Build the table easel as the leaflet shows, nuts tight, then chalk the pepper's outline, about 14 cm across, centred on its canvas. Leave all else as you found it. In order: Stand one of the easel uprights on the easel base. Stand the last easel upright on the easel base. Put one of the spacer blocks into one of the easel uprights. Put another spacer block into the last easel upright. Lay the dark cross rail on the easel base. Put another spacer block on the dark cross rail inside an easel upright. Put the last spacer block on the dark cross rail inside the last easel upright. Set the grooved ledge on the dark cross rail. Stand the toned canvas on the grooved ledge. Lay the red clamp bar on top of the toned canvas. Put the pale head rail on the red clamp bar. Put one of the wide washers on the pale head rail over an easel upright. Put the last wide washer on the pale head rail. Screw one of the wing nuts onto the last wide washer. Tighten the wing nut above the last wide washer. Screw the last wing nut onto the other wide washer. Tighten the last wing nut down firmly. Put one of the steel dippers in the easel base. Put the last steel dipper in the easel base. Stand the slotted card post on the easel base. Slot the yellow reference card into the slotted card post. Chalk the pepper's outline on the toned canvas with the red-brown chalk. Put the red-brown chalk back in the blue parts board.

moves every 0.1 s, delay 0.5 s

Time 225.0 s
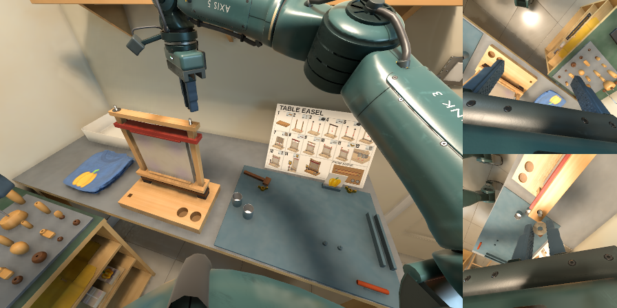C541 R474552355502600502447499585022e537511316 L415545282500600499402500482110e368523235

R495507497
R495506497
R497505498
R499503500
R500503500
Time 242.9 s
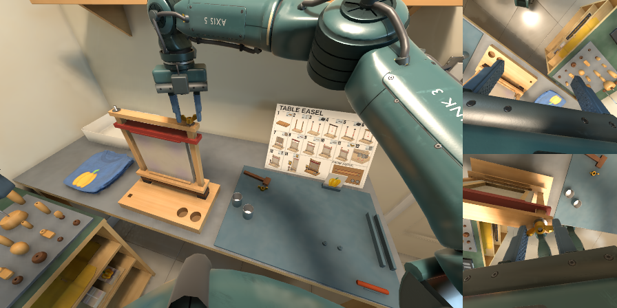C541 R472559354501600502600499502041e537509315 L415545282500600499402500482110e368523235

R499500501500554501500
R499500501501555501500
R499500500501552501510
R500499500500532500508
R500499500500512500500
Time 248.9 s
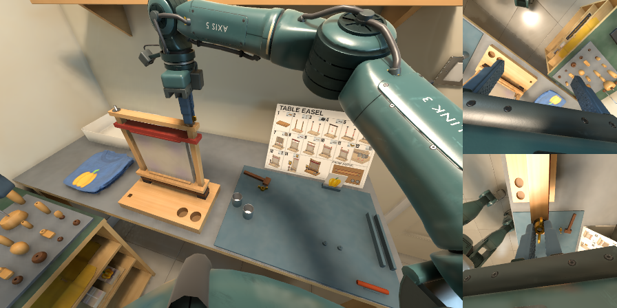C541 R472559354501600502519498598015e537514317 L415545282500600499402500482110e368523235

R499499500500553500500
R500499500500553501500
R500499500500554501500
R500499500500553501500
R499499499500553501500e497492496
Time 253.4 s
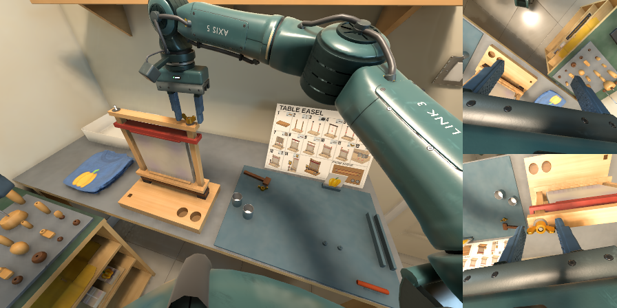C541 R472560354501600502401500511049e537516318 L415545282500600499402500482110e368523235

R500500500500488500500
R500500500
hold
R500500500500500500460
R500500500500500500460
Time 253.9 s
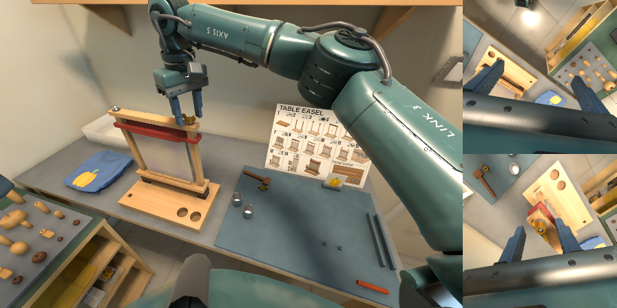C541 R472559354500600502435502424049e537518319 L415545282500600499402500482110e368523235

R500500500500500500460
R500500500500500500463
hold
hold
hold
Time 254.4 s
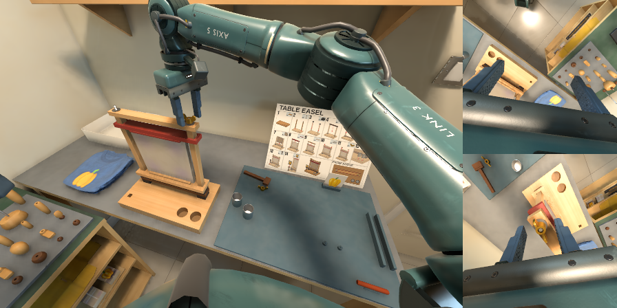C541 R472559354500600502439502421042e537518319 L415545282500600499402500482110e368523235

hold
R500500500500504500500
R500500500500523500500
R500500500500544500500
R500500500500554500500
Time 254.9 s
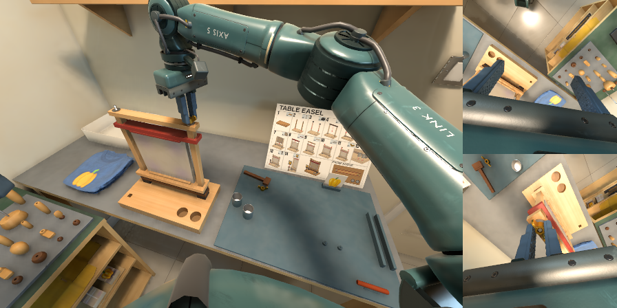C541 R472559354500600502439502421015e537518319 L415545282500600499402500482110e368523235

R500500500500556500500
R500500500500556500500e500493498
R500500500500556500500
R500500500500556500500
R500500500501557501500
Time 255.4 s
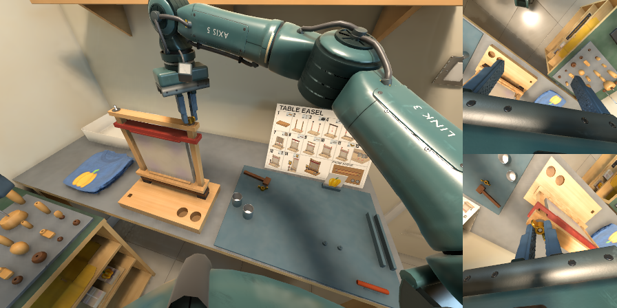C541 R472559354501600502411501454015e537518319 L415545282500600499402500482110e368523235

R500500500501557501500
R500500500500556500500
R500500500500555500500
R500500500500556501500
R500500500500557501500
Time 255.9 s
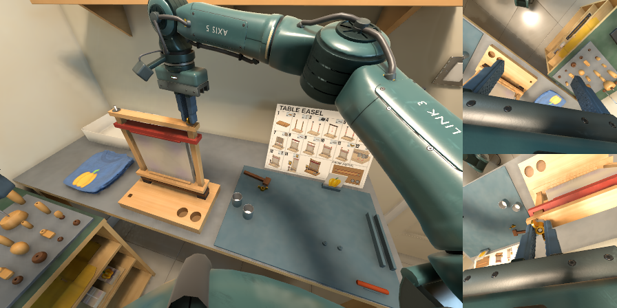C541 R472560354501600502415500553015e537516318 L415545282500600499402500482110e368523235

R500500500500556501500
R500500500500556500500
R500500500500556500500
R499500500500556500500e499492495
R500500500500556501500
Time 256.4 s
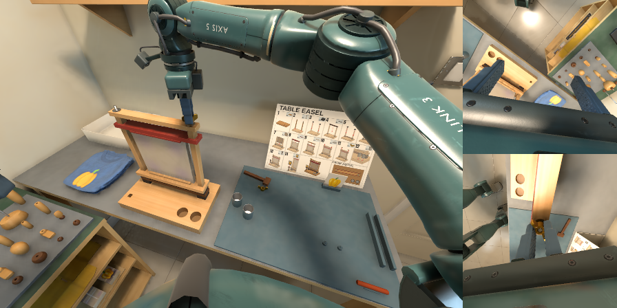C541 R472560354501600502503498600015e538514317 L415545282500600499402500482110e368523235

R500500500500556501500
R500500500500556500500
R499499500500556500500
R499499500500556501500
R499499500500556501500
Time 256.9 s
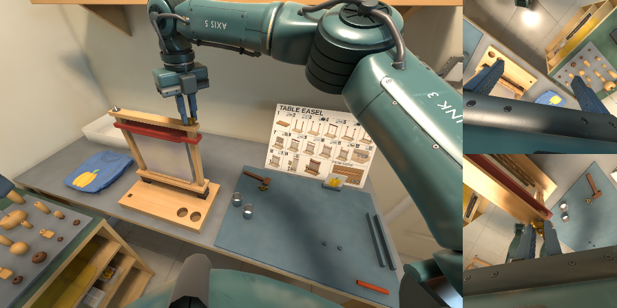C541 R472560354501600502588498548015e537511316 L415545282500600499402500482110e368523235

R499499500500556501500
R499499500500556501500
R499499500500556501500
R500499500500556501500
R500499500500552501534
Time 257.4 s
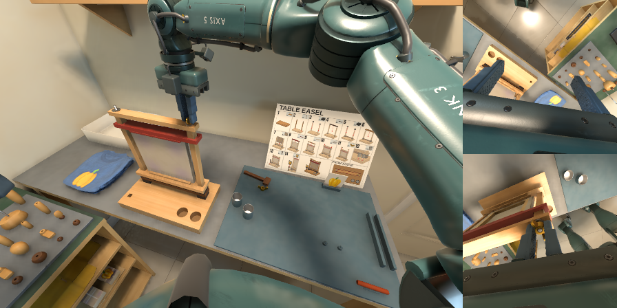C541 R472560354501600502580501440015e536508314 L415545282500600499402500482110e368523235

R499499500500533500500
R500500500500513500500
hold
hold
hold
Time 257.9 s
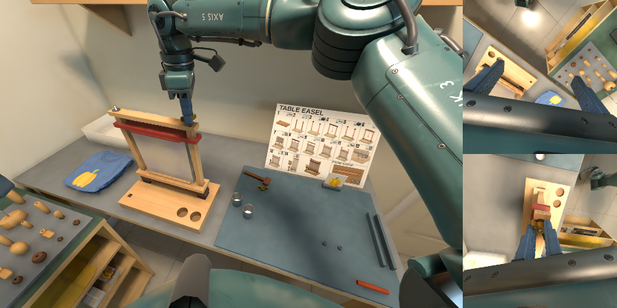C541 R472560354501600502500502400016e535505313 L415545282500600499402500482110e368523235

R500500500500496500500
R500500500500478500500
R500500500500459499500
R500500500500450499500
R500501500500449500500e502503502
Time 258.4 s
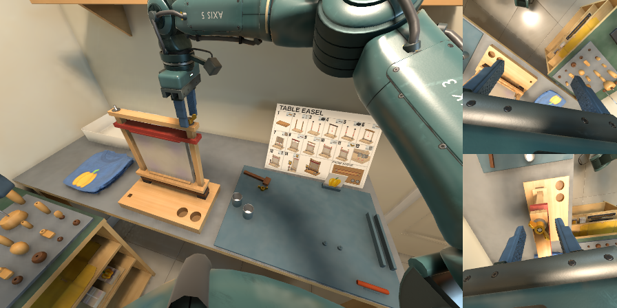C541 R472560354501600502479502402049e535504313 L415545282500600499402500482110e368523235

R501501500500449500500
R500500500500448500500
R500500500500448500500
R500500500501449499500
R500500500501448499500
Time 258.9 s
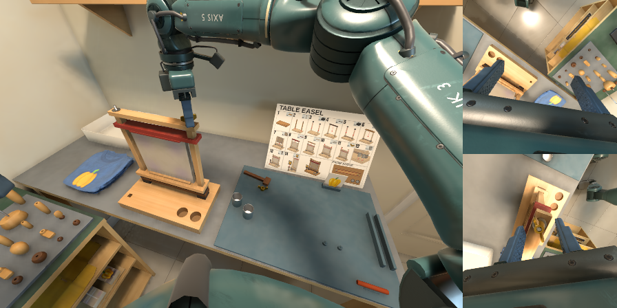C541 R472560354501600502538501407049e535506314 L415545282500600499402500482110e368523235

R500500500500448500500
R500500500500449500500
R501500500500449500500
R501500500500449499500
R500500500500449499500
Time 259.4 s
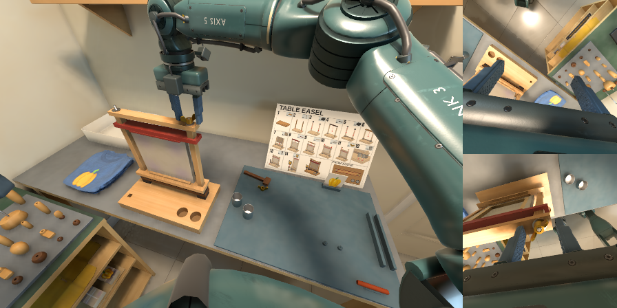C541 R472560354501600503598500478049e537509315 L415545282500600499402500482110e368523235

R499501500500448500500
R500500500500448500500
R501500500500448500500
R500500500500448500500
R500500500500448499500e499501500
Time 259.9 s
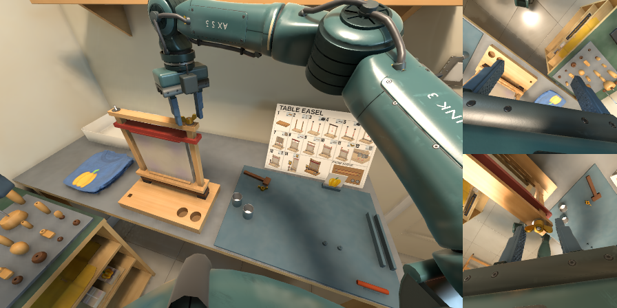C541 R472560354501600502574498567049e537512317 L415545282500600499402500482110e368523235

R500500501500452499500
R500500500500469500500
hold
hold
hold
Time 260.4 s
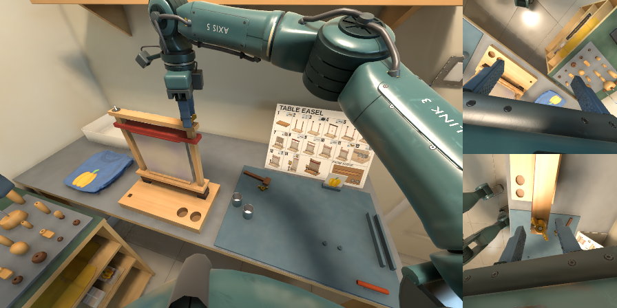C541 R472560354501600502478498598049e537514318 L415545282500600499402500482110e368523235

R500500500500500500460
R500500500500500500460
R500500500500500500460
R500500500500500500461
hold
hold
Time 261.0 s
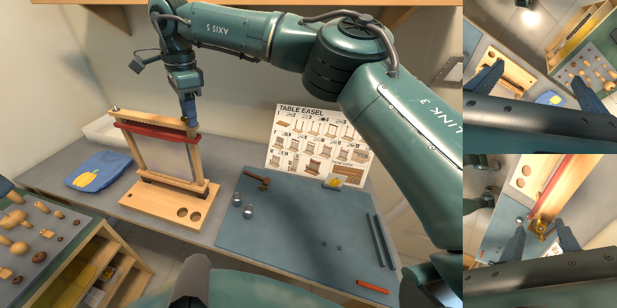C541 R472560354501600502453499588049e538515318 L415545282500600499402500482110e368523235

hold
hold
R500500500500504500500
R500500500500521500500
R500500500500541500500
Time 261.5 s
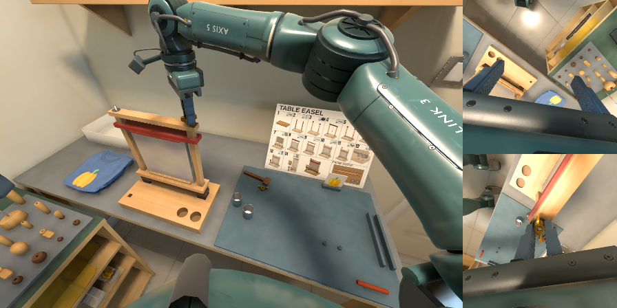C541 R472560354501600502452499588016e538515318 L415545282500600499402500482110e368523235

R499500500500550500500
R499500500500551500500
R500500500500552501500
R500500500500552501500
R500500500500552500500
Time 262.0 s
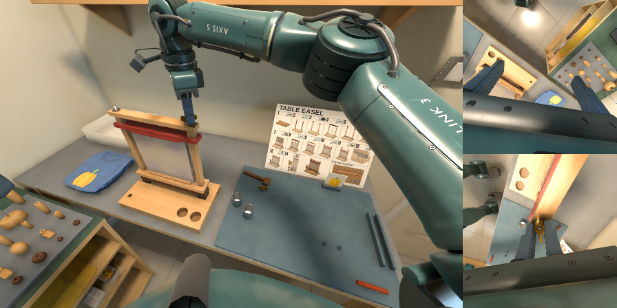C541 R472560354501600502472498596016e538514318 L415545282500600499402500482110e368523235

R499500500500552500500
R500500500500551501500e499491497
R500500500500552501500
R500500500500552501500
R499500500500552500500
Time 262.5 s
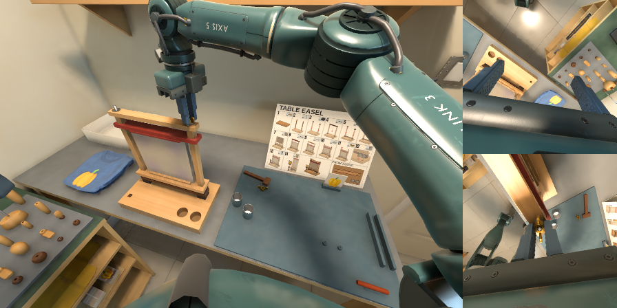C541 R472560354501600502570498571016e537512317 L415545282500600499402500482110e368523235

R499500500500552501500
R500500500500552501500
R500500500500551501500
R499500500500552501500
R499499500500552501500
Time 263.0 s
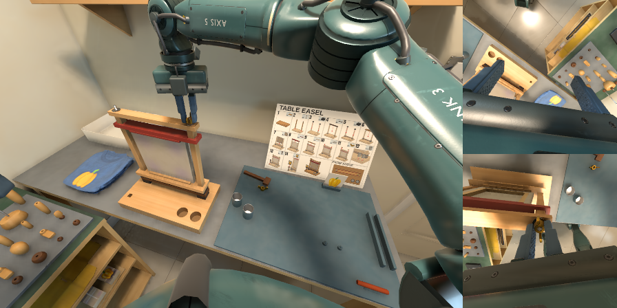C541 R472560354501600502600499493016e537509315 L415545282500600499402500482110e368523235

R500499501500552500500
R500499500500552500500
R500499500500548500533
R500499500500530500500
hold
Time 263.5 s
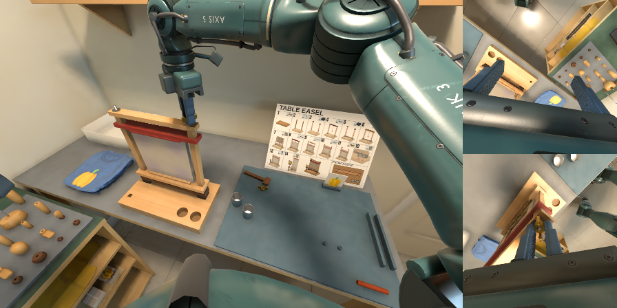C541 R472560354501600502551501414016e536507314 L415545282500600499402500482110e368523235

hold
R500501500500500500500
hold
R500500500500496500500
R500500500500478500500
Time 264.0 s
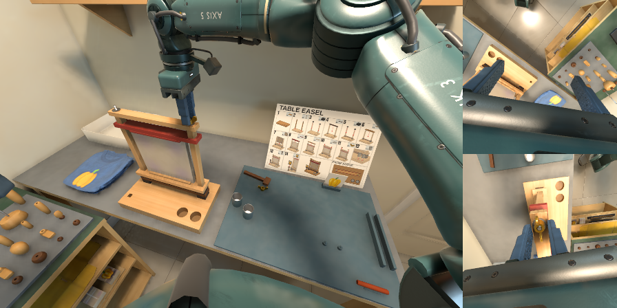C541 R472560354501600502479502402030e535504313 L415545282500600499402500482110e368523235

R501500500500459500500
R501500500500450500500
R500500500500449500500
R500501500501449500500
R500500500501448499500
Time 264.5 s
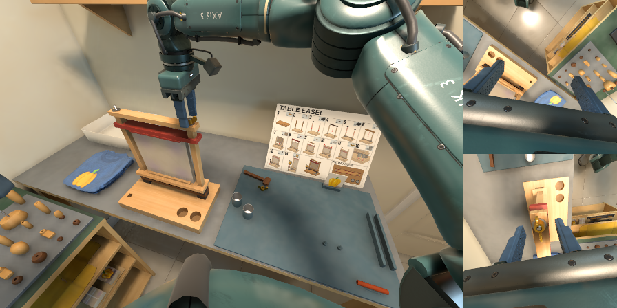C541 R472560354501600502492502400049e535505313 L415545282500600499402500482110e368523235

R500500500500448499500
R500500500500448499500
R500500500500449500500e501502501
R500500500500449500500
R500500500500448500500
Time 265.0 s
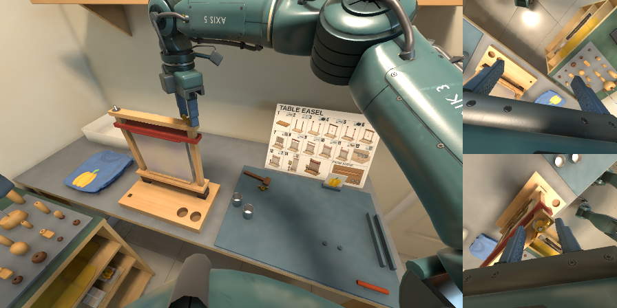C541 R472560354500600502569502428049e537507314 L415545282500600499402500482110e368523235

R501501500500448499500
R500500501500448500500
R500500500500448500500
R501500500500449500500
R500500500500449500500
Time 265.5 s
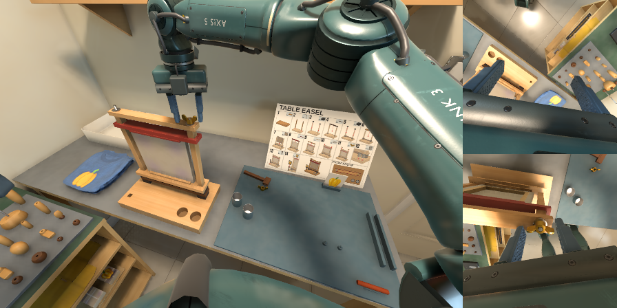C541 R472560354501600502597499526049e537510316 L415545282500600499402500482110e368523235

R500500500501448500500
R500500500500452499500
R500500500500470499500
R499500500500489500500
hold
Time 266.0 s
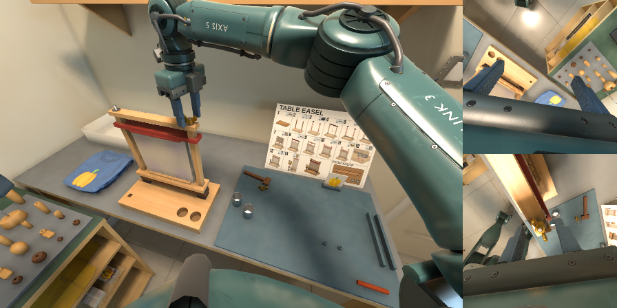C541 R472560354500600502534498594049e537513317 L415545282500600499402500482110e368523235

hold
R500500500500500500460
R500500500500500500460
R500500500500500500460
R500500500500500500465
